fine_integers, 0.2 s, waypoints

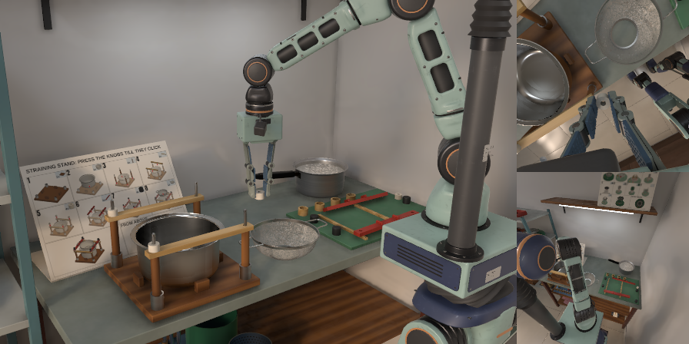R 356 315 1095, 0 -1 -100, -32 -95 1, 22. Base. Camera -662 1036 1551, 78 -55 -32, -57 -82 1
35595,31519,109499,30947,-5049,-53,2234,0,0,0

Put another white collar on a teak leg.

34406,34829,109433,31001,-5049,-88,0,-3,2,0
